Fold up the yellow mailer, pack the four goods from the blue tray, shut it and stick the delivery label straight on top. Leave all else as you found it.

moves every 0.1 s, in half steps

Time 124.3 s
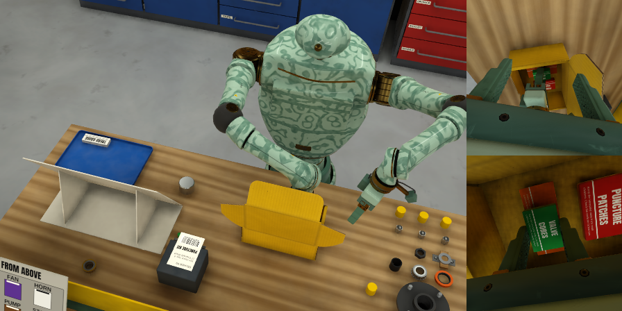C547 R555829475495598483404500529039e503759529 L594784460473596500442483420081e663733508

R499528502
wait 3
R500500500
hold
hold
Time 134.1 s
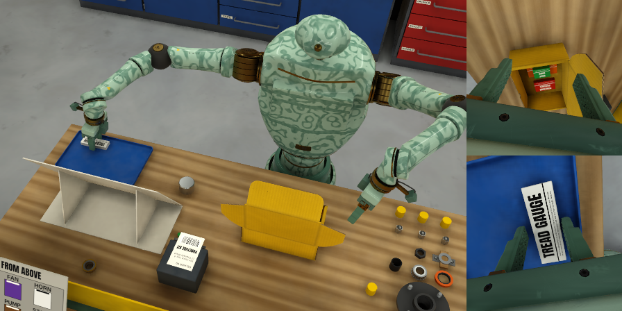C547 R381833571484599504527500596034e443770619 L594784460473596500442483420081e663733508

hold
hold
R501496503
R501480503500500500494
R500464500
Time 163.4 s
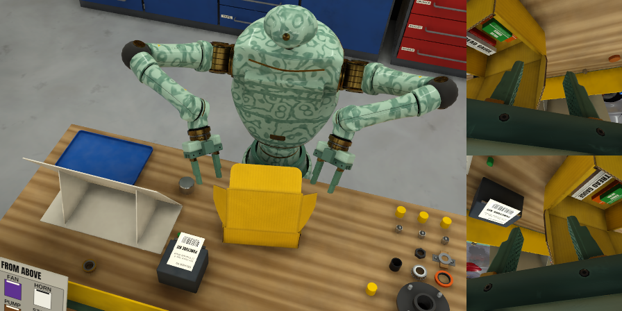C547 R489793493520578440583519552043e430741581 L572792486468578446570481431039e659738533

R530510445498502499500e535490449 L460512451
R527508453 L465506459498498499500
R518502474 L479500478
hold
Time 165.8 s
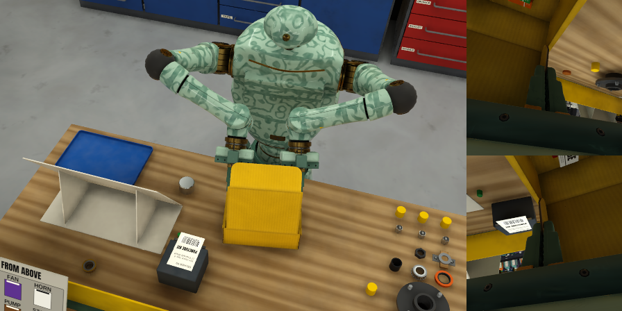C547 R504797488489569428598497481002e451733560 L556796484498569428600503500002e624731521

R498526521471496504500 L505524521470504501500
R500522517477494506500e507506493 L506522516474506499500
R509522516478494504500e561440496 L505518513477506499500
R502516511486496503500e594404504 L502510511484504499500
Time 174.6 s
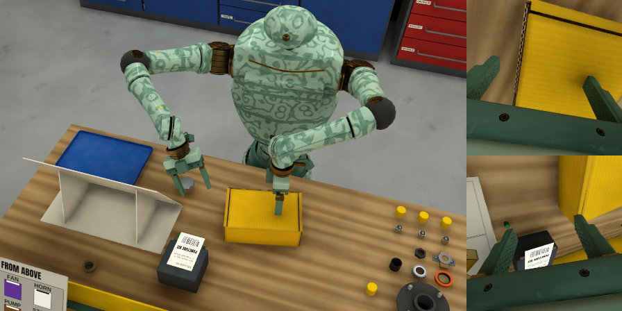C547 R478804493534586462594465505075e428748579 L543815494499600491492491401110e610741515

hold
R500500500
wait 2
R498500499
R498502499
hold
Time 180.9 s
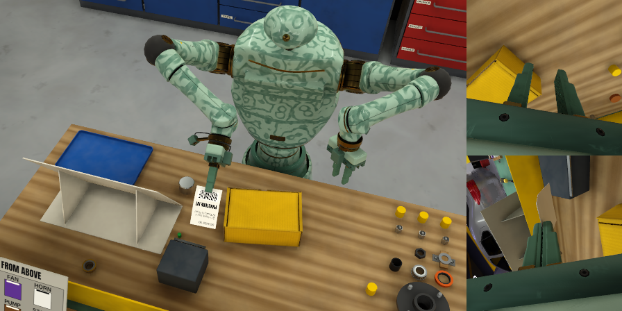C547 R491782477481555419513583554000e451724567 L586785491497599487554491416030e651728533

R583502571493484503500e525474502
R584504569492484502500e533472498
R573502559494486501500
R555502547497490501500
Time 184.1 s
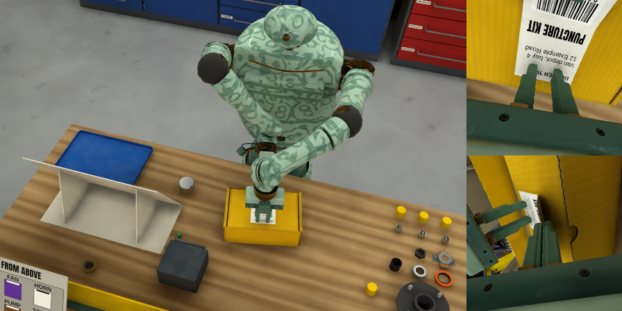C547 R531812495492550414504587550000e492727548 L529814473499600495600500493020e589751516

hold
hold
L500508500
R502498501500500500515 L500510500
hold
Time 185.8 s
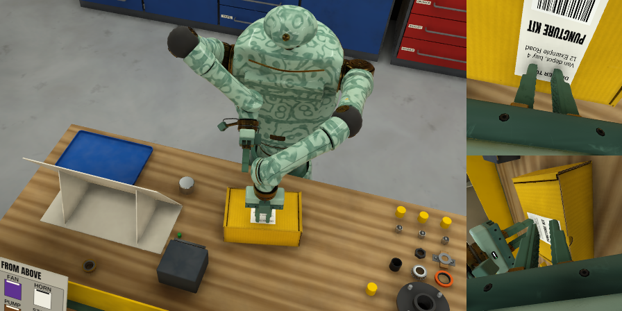C547 R515800510493564423505577563015e470715563 L529814473499600495600500493020e589751516

hold
hold
hold
hold
R477492499507500500500e462504517 L503494507
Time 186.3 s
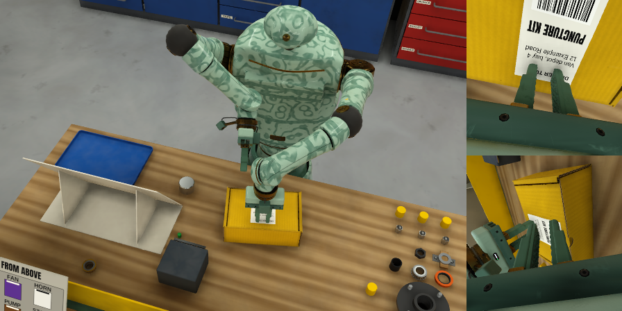C547 R515800510493564423505577564015e468714564 L529814473499600495600500493020e589751516

R451482498513500499500e418516536 L503482517
R426472498517500497500e382534556 L501484527
R413468499521500497500e377550567 L502500536
R403466497523502499500e386560572 L504514527
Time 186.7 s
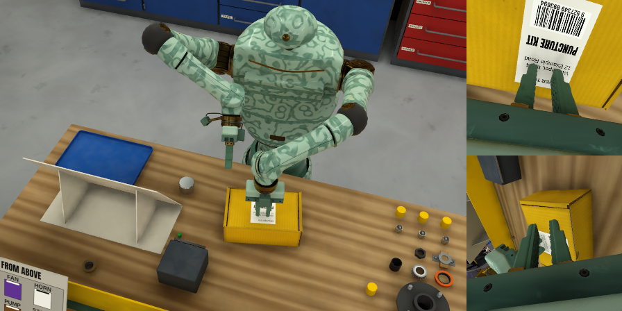C547 R500795510494573432507568573015e446721576 L530812479499600495600500493020e593748516

R401466496523500499500e408562568 L502520511
R400466498523500499500e427560562 L501514506
R409468499522500500500e452546545 L501508503
R426474498517500500500e470536530
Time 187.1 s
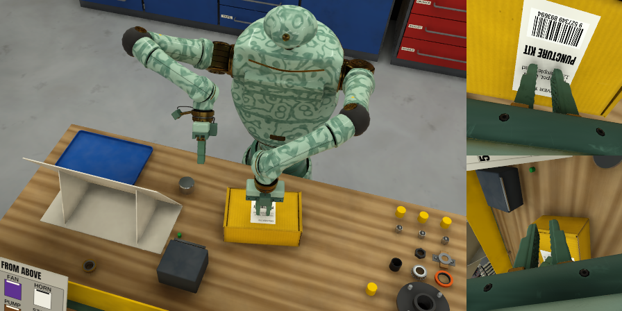C547 R479788509496583445507555583015e429733589 L530814480499600494600500493020e594748516

R446480497513502499500
R471490500507502500500
R493496500 L501506503
L502494511
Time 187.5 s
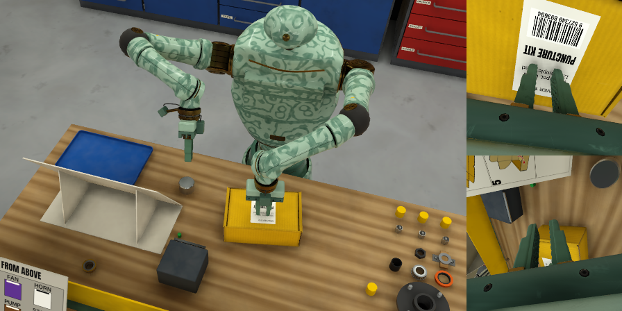C547 R472785509496587450508550586015e427736592 L530814480499600494600500493020e594748516

L503482521
L503486528
L504500534e513486502
L502514526e503494499
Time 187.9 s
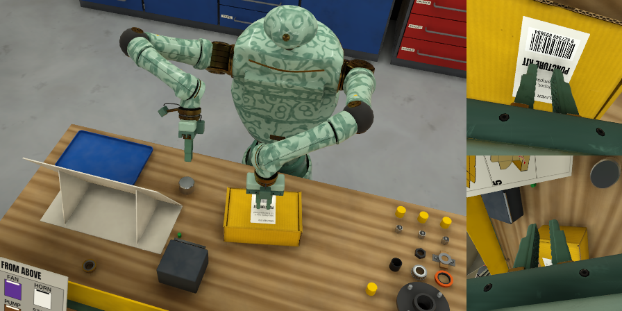C547 R472785509496587450508550586015e427736592 L530812486499600495600500493020e596745516

L501520513
L499516504
R500498500 L501506503
L500494510
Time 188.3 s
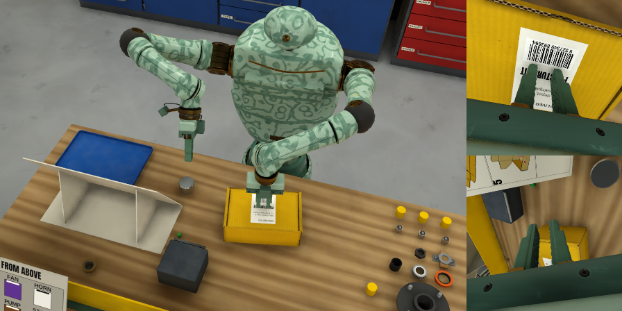C547 R472785509496587450508550586015e427736591 L530814487499600494600500493020e596745516

L502482518
L504484527
L504500534
L502516526
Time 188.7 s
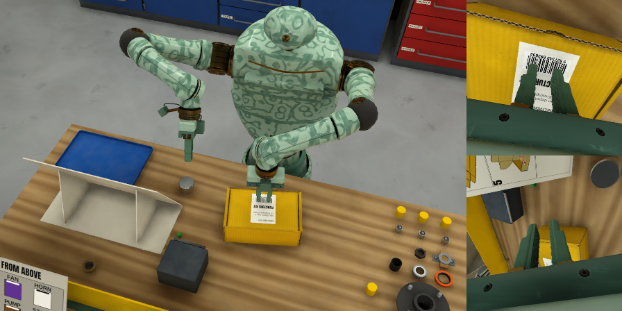C547 R472785509496587450508550586015e427736592 L531812492499600495600500493020e598743516

L501520513
L501514506
hold
L501508503
hold
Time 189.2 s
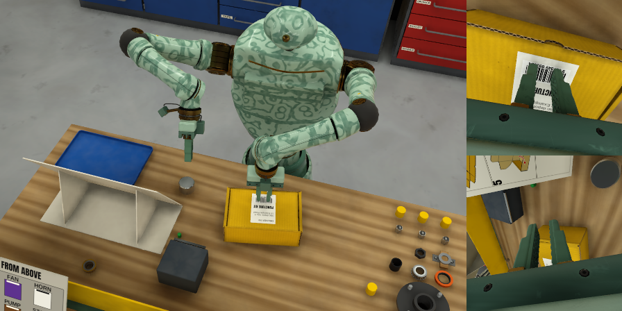C547 R472785509496587450508550586015e427736591 L531814494499600494600500493020e599743516

hold
L501482503
L503454502501500498507
L518422498497500501500
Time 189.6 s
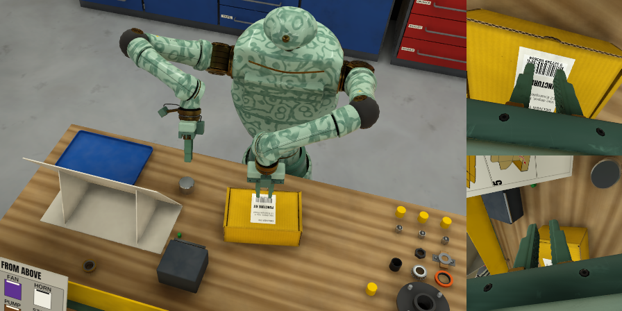C547 R472785509496587450508550586015e427736591 L531808494500600495600500493027e599741517

L541410494494502501514
L567416487493502500500
L585432485491502499513
L592438485490502500500
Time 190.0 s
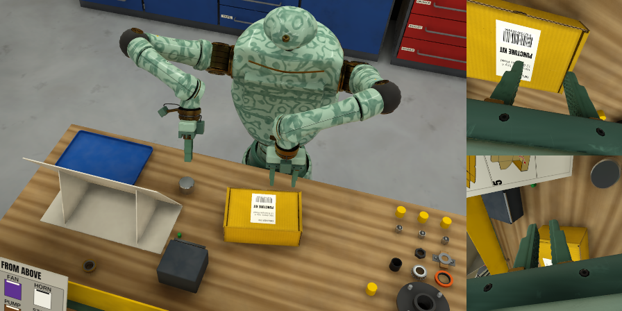C547 R472785509496587450508550586015e427736592 L546791491499599488600500491054e613730520

L587444486491502499506
L574454487492502497500
L552468492494502498500
L528482495
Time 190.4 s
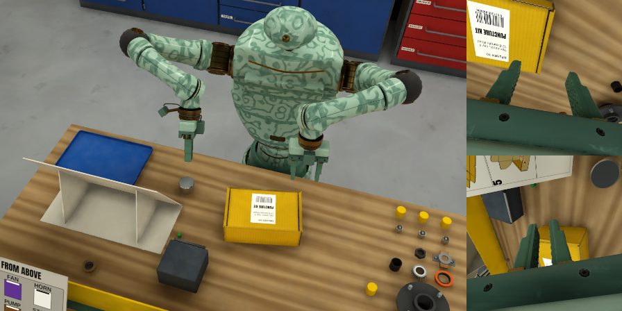C547 R472785509496587450508550586015e427736592 L560782489498598482599500490060e627725525

hold
L502498501
hold
hold
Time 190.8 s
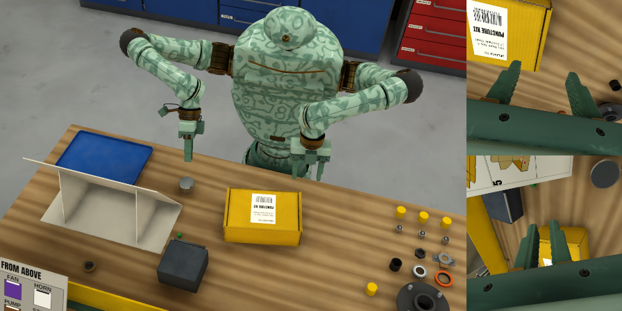C547 R472785509496587450508550586015e427736591 L561782489499598483599499490060e628725526

hold
hold
hold
hold
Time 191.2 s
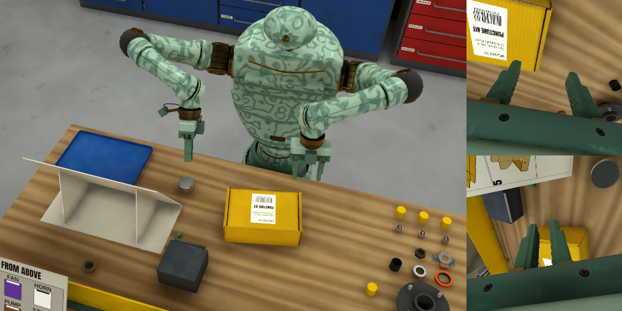C547 R472785509496587450508550586015e427736591 L561782489499598483599499490060e628725526

hold
hold
hold
hold
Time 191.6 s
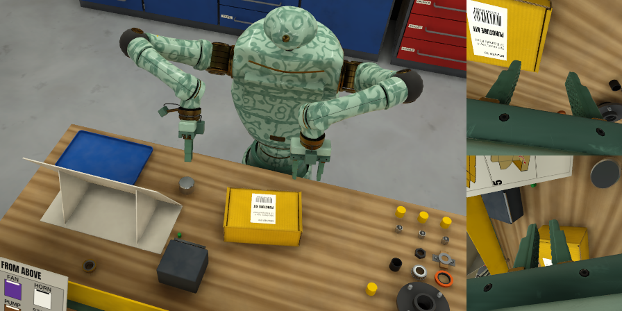C547 R472785509496587450508550586015e427736591 L561782489499598483599499490060e628725526

done
